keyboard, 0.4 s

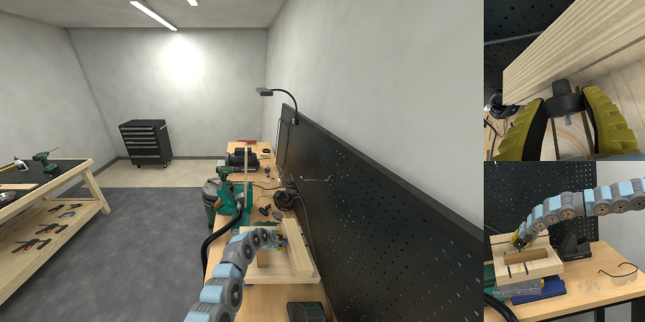R 201 750 529, 64 66 40, 1 51 -86, 47. Base. Camera 1812, 0 48 88, 100 0 0

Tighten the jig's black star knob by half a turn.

> d1 r1 i9 x17
